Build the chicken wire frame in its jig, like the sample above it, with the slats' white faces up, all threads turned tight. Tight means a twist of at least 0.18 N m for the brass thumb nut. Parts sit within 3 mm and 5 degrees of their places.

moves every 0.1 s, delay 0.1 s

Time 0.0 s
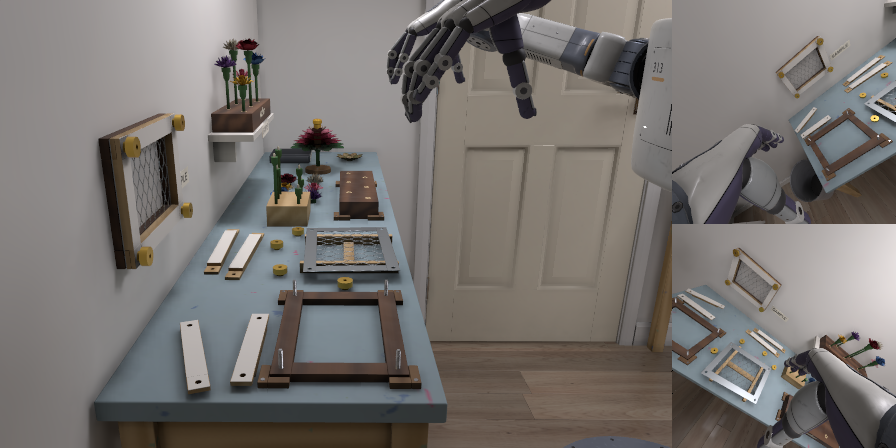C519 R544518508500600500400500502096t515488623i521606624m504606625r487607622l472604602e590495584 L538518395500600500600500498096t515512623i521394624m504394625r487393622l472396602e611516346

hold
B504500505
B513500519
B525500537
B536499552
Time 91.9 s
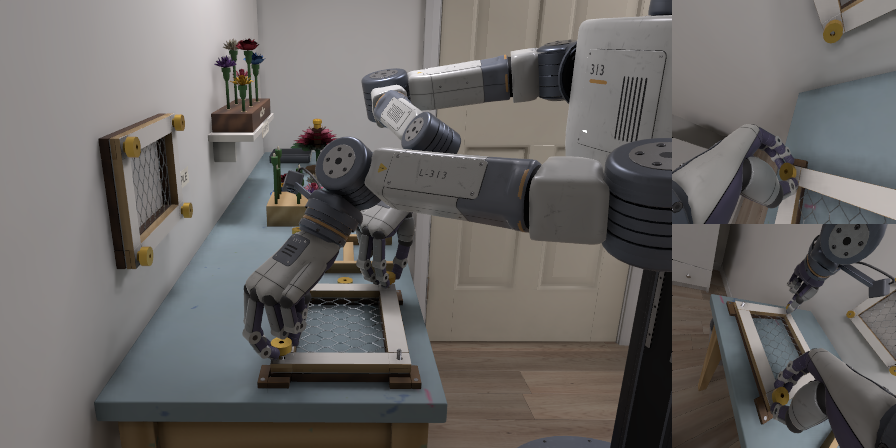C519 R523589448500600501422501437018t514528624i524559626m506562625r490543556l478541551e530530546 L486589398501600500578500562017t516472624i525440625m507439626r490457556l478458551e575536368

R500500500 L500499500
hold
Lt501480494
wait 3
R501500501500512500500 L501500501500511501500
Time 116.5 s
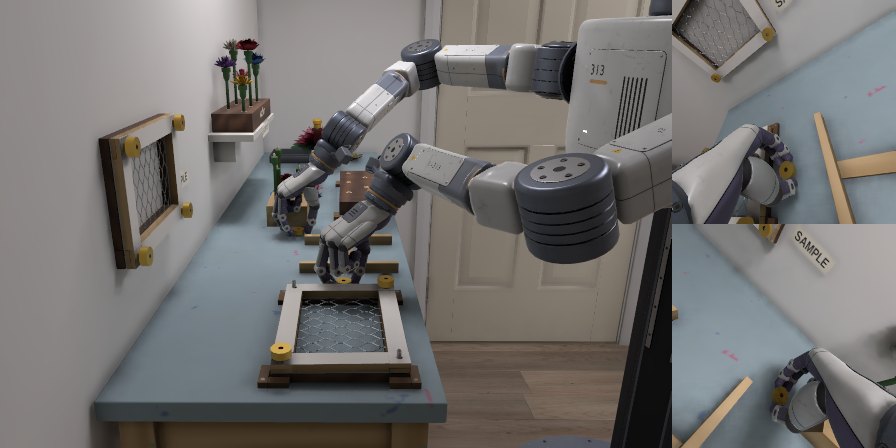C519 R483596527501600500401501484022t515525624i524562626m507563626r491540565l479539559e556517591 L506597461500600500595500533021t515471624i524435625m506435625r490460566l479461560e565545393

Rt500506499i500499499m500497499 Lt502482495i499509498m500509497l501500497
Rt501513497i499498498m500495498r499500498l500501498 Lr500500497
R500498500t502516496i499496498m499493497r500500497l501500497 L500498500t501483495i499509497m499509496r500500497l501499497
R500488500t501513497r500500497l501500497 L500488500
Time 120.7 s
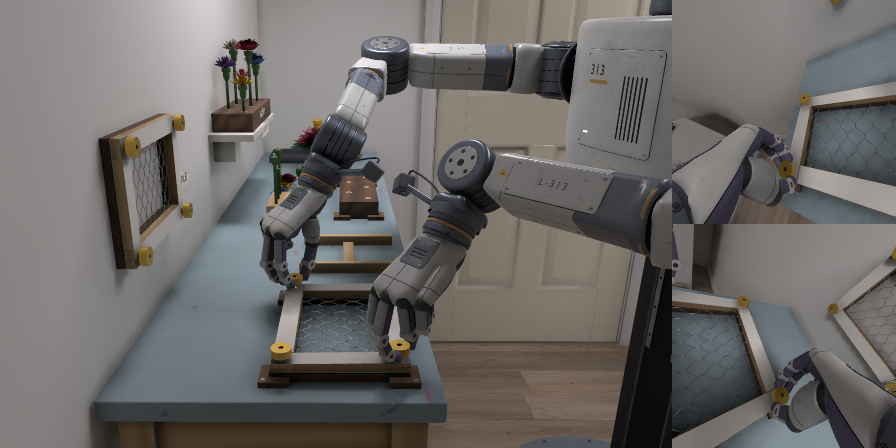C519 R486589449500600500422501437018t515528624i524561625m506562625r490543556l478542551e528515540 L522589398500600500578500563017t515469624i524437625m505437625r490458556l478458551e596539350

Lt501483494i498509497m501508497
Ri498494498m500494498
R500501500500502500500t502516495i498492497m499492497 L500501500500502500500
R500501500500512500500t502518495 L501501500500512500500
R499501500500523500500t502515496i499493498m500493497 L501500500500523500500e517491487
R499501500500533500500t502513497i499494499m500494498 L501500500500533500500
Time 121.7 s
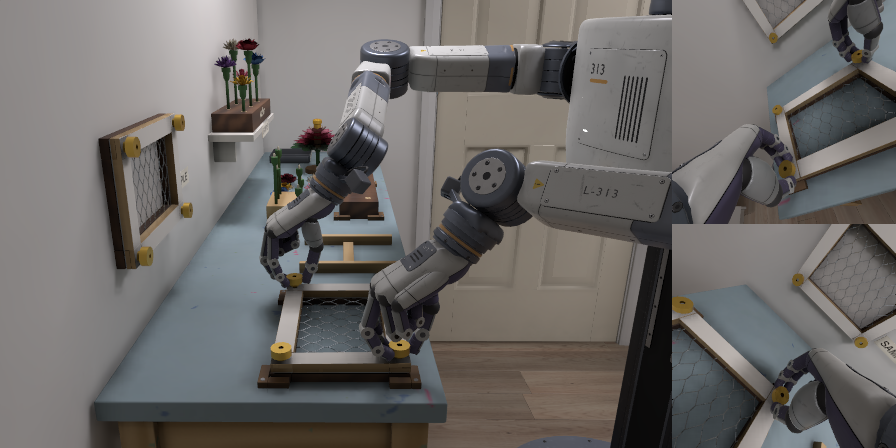C519 R486589449501600500400501498018t514528624i524560625m507562625r490543556l478542551e527517527 L522589398500600500600500502018t515469624i524436625m507436625r490458556l478458551e609533341

R500501500500507500500m499492497 L500500500500507500500
hold
hold
Rt502514496i499494498m500494497 Lt501487497i499507498m500507498
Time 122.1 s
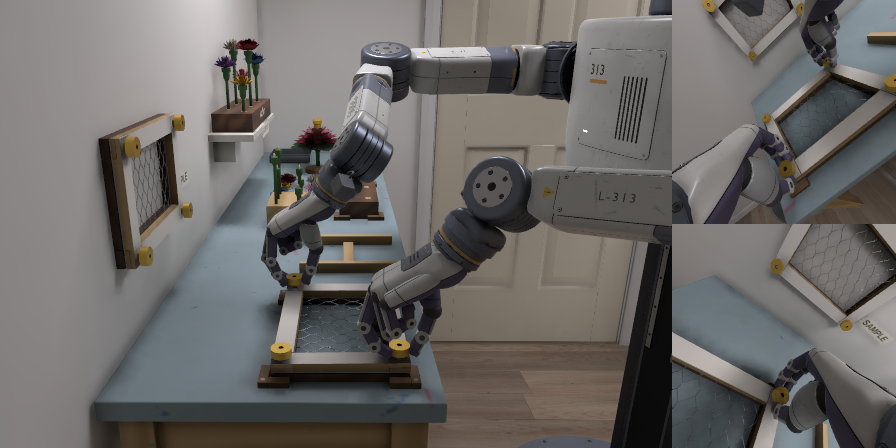C519 R486589449500600500401500510017t514528624i524560625m506562625r490543556l478542551e527517525 L522590398500600500599500490018t515469624i524436625m507436625r490458556l478458551e609531340

Rt501505499i500498499m500498499 Lt500496499i500502499m500502499
Rt500499500i500501500m500501500 Lt500501500i500499500m500499500
Rt500497500i500503500m500503500 L501500500500501500500t500503500i500497500m500497500
Rt500495500i500505500m500505500 Lt500505500i500495500m500495500
Rt501494500i500509500m500509500r500498503l501498502 Lt500507500i500494500m500494500r500500503l500501504
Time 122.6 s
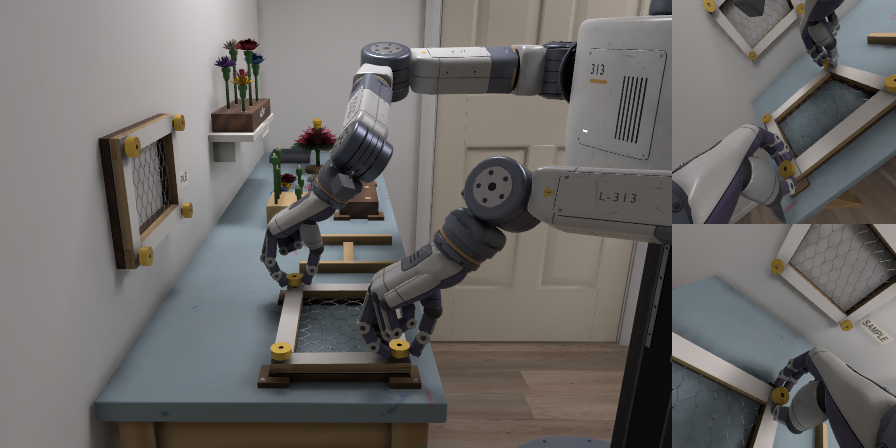C519 R486590449501600500401501510023t514526624i524563625m506564625r490543556l478542551e527517525 L523589397500600500599500489023t514471624i524433625m507433625r490458556l478458551e610531340

Rt501497500m500506500r500497504l500499503 Lr500501504l500501503
Rr500498506l501498505 Li500499500m500498500r500502507l501502506
Rl500499503 Lr500501504l500501503
R500499500 Lm500501500r500500503l500500503
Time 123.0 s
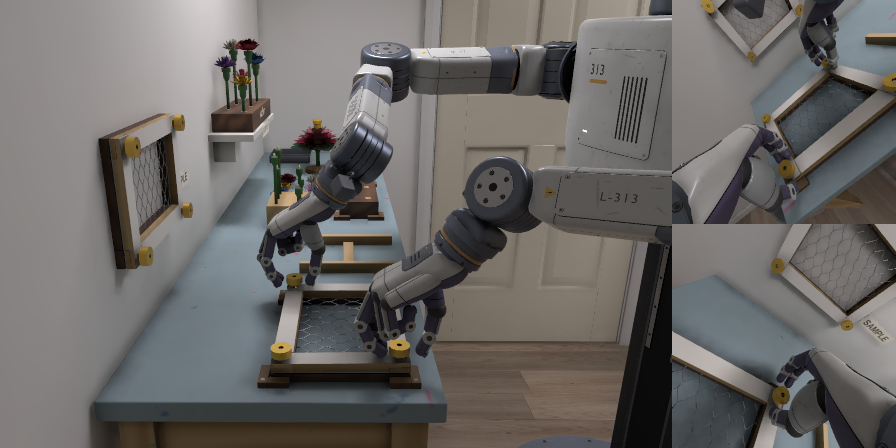C519 R486590449501600500401501510034t515522624i524571625m506571625r490540562l478540555e527517525 L523589398500600500599500489034t514477624i524429625m507428625r490459562l478460556e610531340

Ri500500501r500500502l500500502 Lr500500502l500500502
Rr500500502 Lr500500502
Rr500500502 Lr500500502
R500500501r500500502l501500502 L499500501l501500501
R501500499 L497500503500499500500r500501501
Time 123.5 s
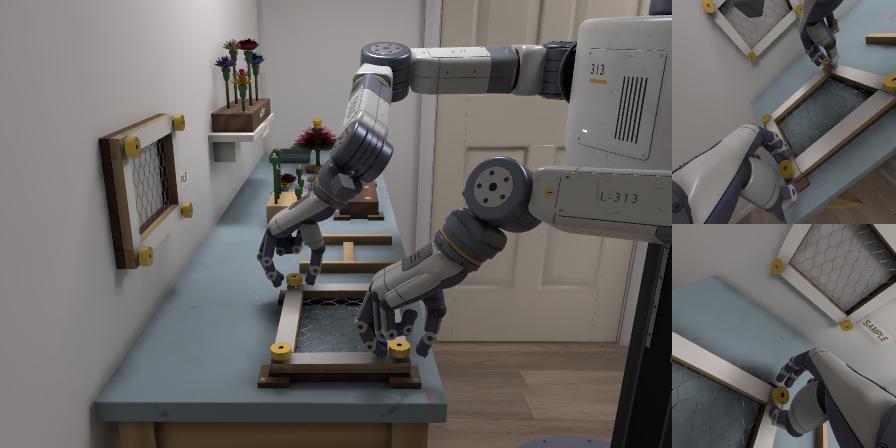C519 R486589449501600500401501510034t515522624i524571626m506571625r490540565l478540558e527517525 L523589398500600500599500489033t514477624i524429625m507429625r490459565l478461558e609531340

R507500490500498500500 L492499511500497500500
R513500484500496500500 L489500515500496500500
R511500506500495500500 L491500494500495500500
R504500531500495500500m500497500 L498500471500495500500
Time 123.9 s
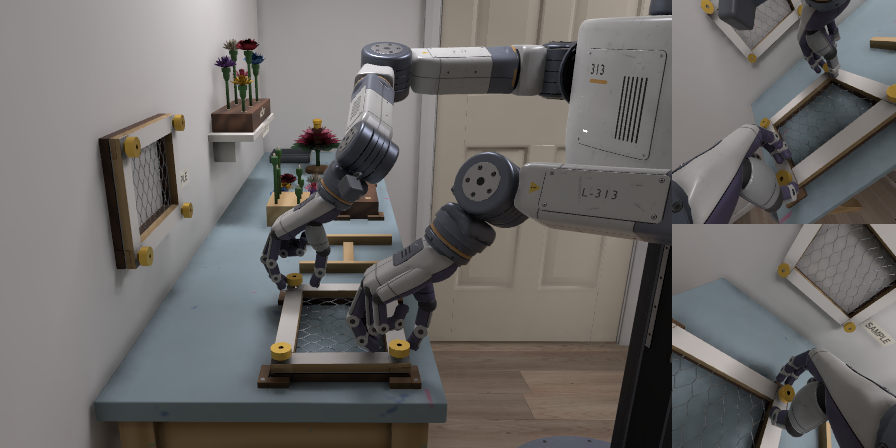C519 R489589445500600500400500506036t515522624i524571626m507576626r490540566l479540559e527517525 L519589402500600500600500493034t515478624i524429625m507429625r490460566l479461559e605532343

R489500529500495500500m499494499e501493529 L514499471500495500500
R477501509501495500500i498496499 L525499490500495500500
R481500481500495500500 L519501517500495500500
R495501465500495500500m500501500 L504502535500495500500i500501500
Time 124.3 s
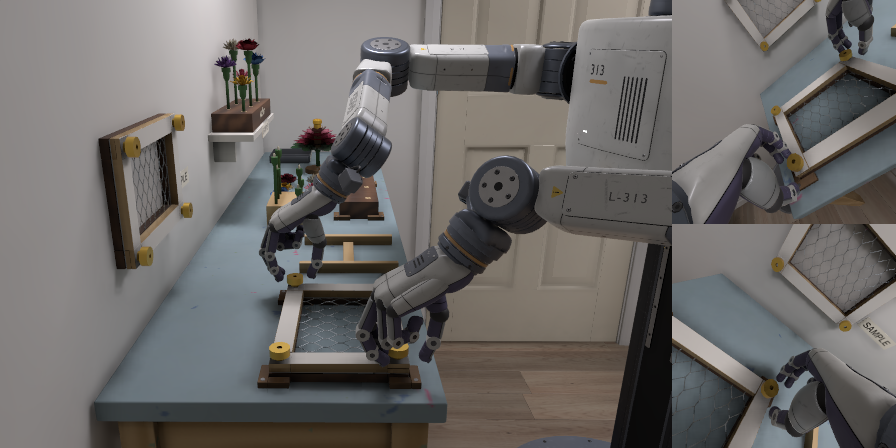C519 R484589453500600500400500499034t515522624i524571625m506571625r490540566l479540559e527515529 L525589394500600500600500502036t515478624i524424626m507429625r490460566l479460559e612532340

R514500472500494500500t503502500 L487502531500495499500i500507499
R525499493500495500500t504506500 L477501510500495499500i500504500e475501512
R518499521499495500500t501502500 L483499481500495500500i500501500
R502500538499495500500 L499499465500495500500
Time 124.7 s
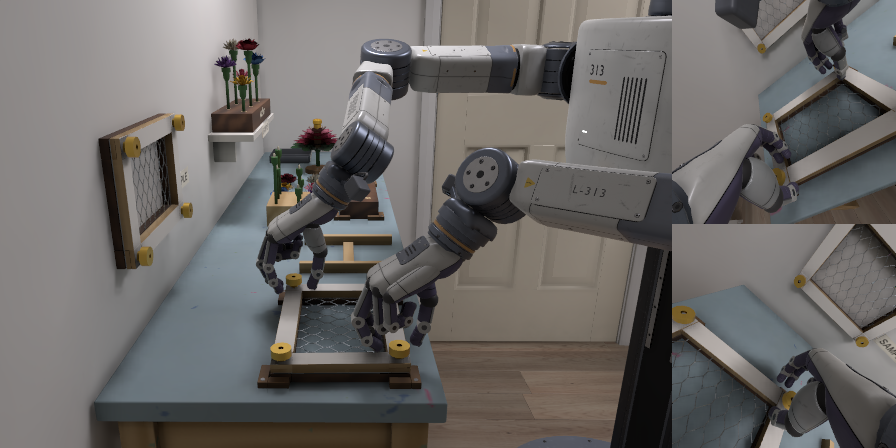C519 R490589445500600500400500491035t515523624i523571625m506574625r490540566l479540559e527515529 L519589401500600500600500509034t515478624i524429625m507429625r490460566l479460559e603534344

R485501528500495500500m500494499 L517500473500495500500i500499500
R476501505501495500500m500497500 L526500494500495501500
R483500478501495500500m500499500 L516501522500495500500
R500500464500495500500 L498501537500495500500
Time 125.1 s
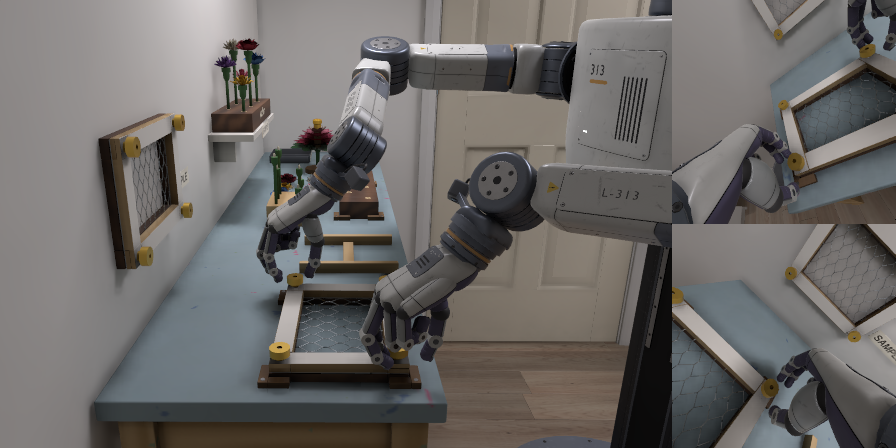C519 R483589453500600500401500483033t515523624i523571625m506571625r490540566l479540559e527515532 L526589394499600500598501517036t515478624i524425626m507429625r490460566l479460559e609534341

R519500475499494500500 L483501528500495499500i500507499e467505517
R526500498499495500500t505505500 L476501506500495499500e478499511
R514500524500495500500t501501500 L486499479500495500500i500501500
R496499536500495500500 L504499466500495500500
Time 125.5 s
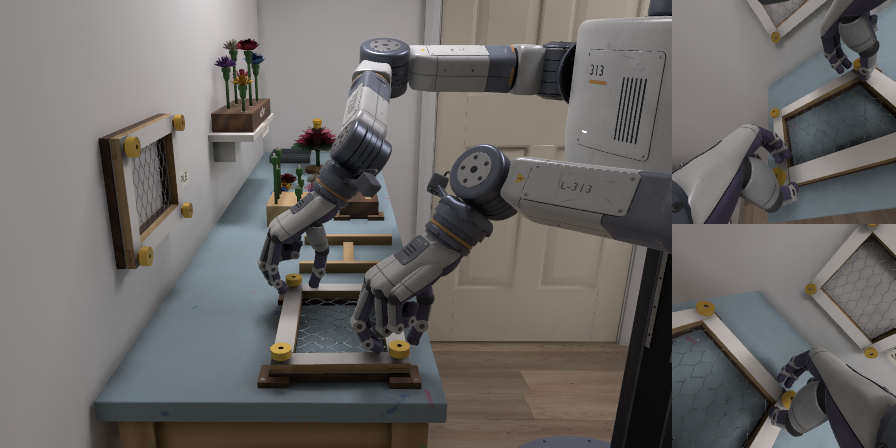C519 R490589446500600500403500475035t515522624i523571625m507574626r490540566l479540559e527515533 L518589401500600500597500525034t515478624i524429625m507429625r490460566l479460559e601535345

R481501525500495500500 L521500476500495500500
R475501501500495499500 L527500498500495500500
R487500476500495500500 L513501523500495500500
R506500465500495500500 L492501536500495500500e467507519
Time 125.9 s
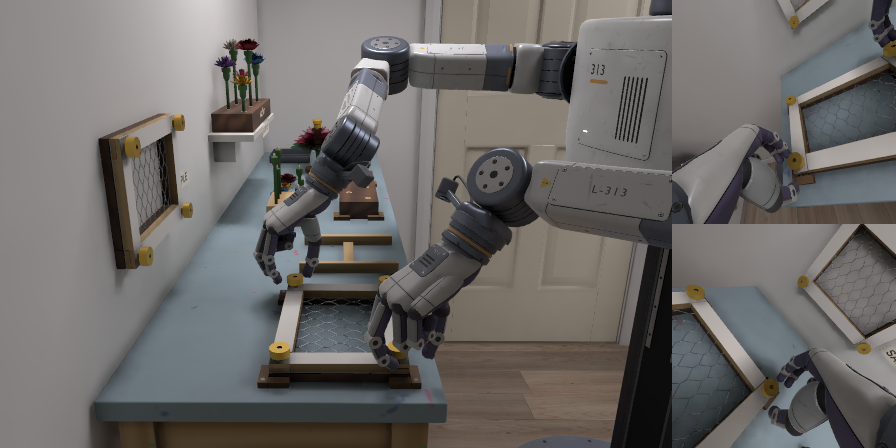C519 R483589452501600500405500468034t515522624i523571625m506571625r490540566l479540559e527515535 L526589395500600500594500533036t515478624i524425626m507429625r490460566l479460559e606535343

R522500478500495500500 L479501526500496499500
R526500502500495500500t505506500 L476501502500496499500
R511500526500495500500t501502500 L490499477500495500500
R491499535500495500500 L509499467500495501500
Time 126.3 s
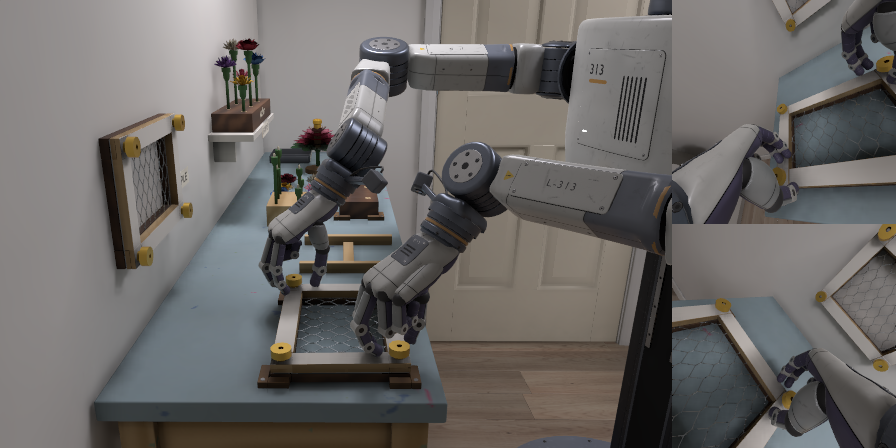C519 R491590447500600500408500460035t516522624i523571625m507574626r490540566l479540559e528514537 L518590400501600500592499539034t515478624i524429625m507429625r490460566l479460559e599536347

R477501521500495500500 L524500480500495501500
R474501498500495500500 L527500503500495500500
R491500475500495500500 L509500526500495499500t500499500e483504510
R511500467500495500500e497498474 L486501535500495499500i500501500e463506523
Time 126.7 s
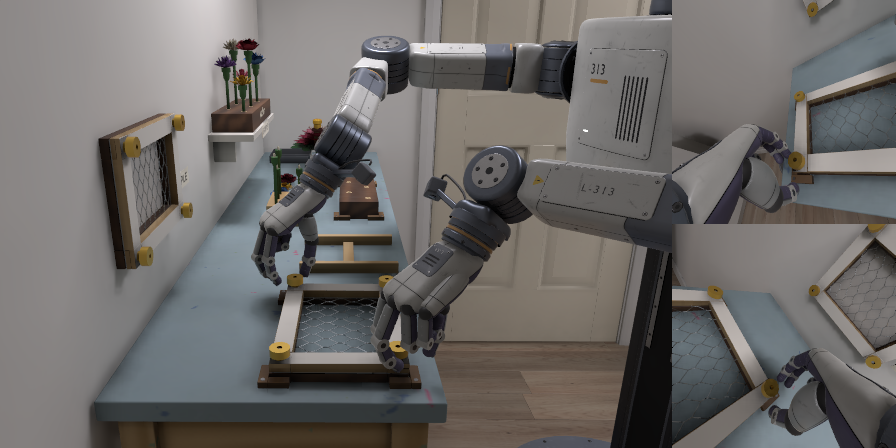C519 R482589451500600500412500453033t515523624i523572625m506571625r490540566l479540559e528515537 L527589395500600500588500547036t515478624i524425626m507429625r490460566l479460559e602537345

R526500481500495500500 L475501523500496500500i500507499e468504521
R526499504500495500500t505505500 L476500499500495500500m500505499
R507499527500495500500 L494499475500495500500i500501500
R485500534499495500500 L515499469500495500500
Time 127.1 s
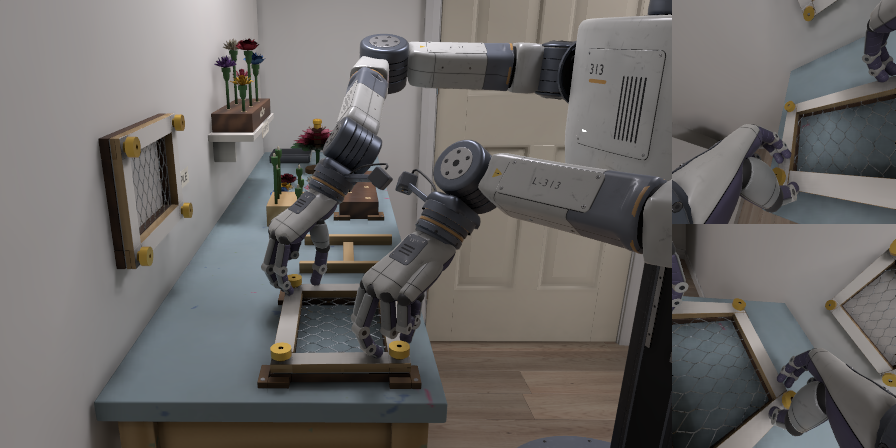C519 R491589447500600500416501446035t515522625i523571625m507573626r490540566l479540559e528513539 L518589400500600500584500554034t515478624i524429625m506428625r490460566l479460559e596537349

R474502518500495500500t499500500 L526500484500495500500
R475502495500495500500 L525500507500495500500
R495500473500495500500 L504501527500495500500e480504513
R516500469500495500500 L482501533500495500500i500501500
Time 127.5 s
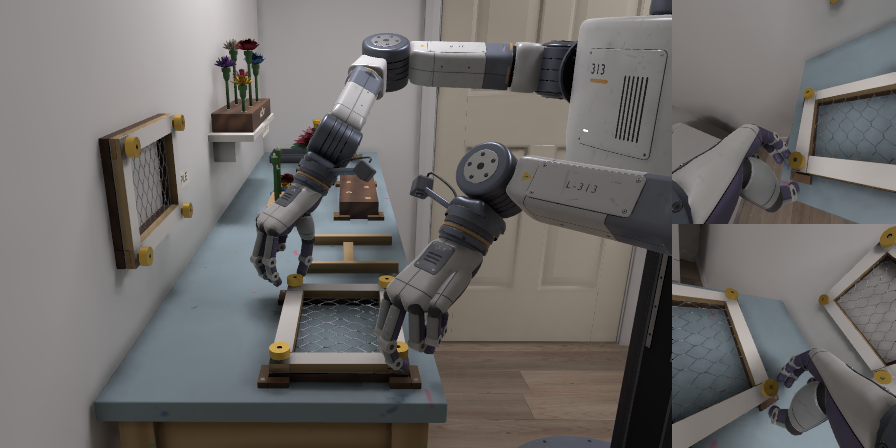C519 R482590451500600500420500440034t515522625i523571625m506571625r490540566l479540559e528514538 L527589396500600500580500560036t515478624i523426626m506429625r490460566l479460559e599538347

R528500485t503502500 L472501519
R525499508t506506499 L476500496i500504499m501505499
R503499528t502502500 L497499475500500500500i500501500
R482499531 L518499470
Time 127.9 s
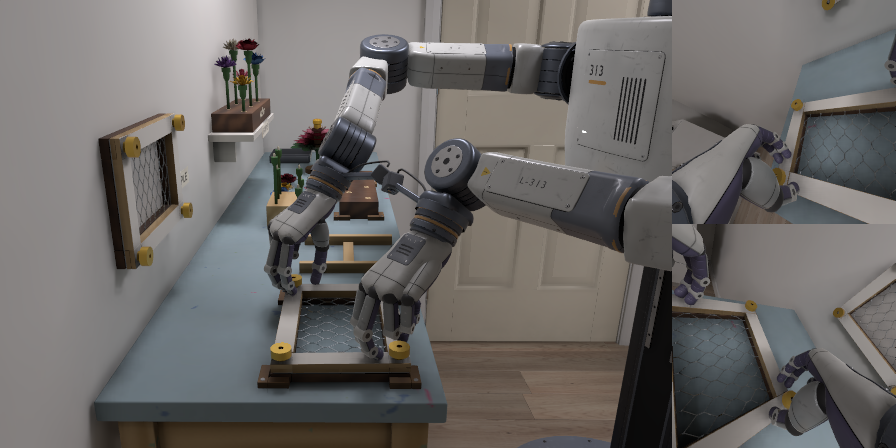C519 R491590448500600500423500437034t515523624i523571625m507574626r490540566l479540559e528513542 L517589399500600500578500563034t515478624i524429625m506429625r490460566l479460559e594538351

R472501516t499499500 L528501486i500499500e524494483
R476502493 L525500508e508498495
R496501473 L503500528
R515501470 L482501532
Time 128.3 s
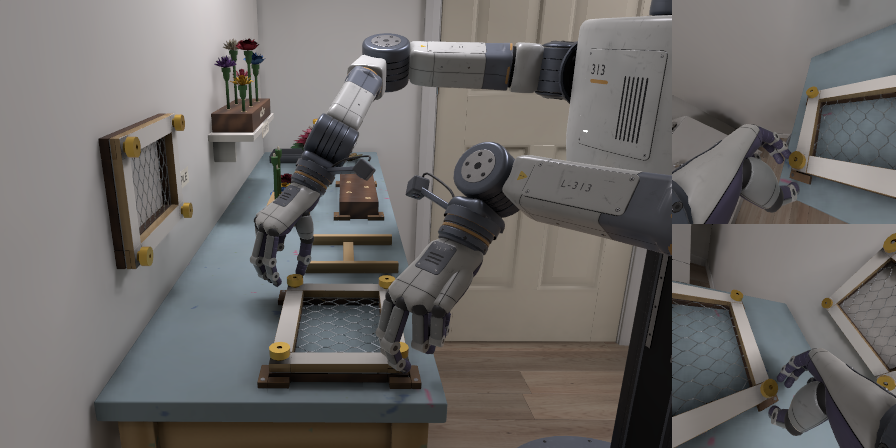C519 R482590450500600500422500437034t515522624i523571625m506571625r490540566l479540559e528514538 L527589396500600500577501563036t515478624i523425626m506429625r490460566l479460559e598538348

R515499489500500500500e499496493 L483501514i500508499
R506499510t506508500e501495508 L494500492
R500499516 L501500485i500501500m500506499
Rt501502500 Lm500502499
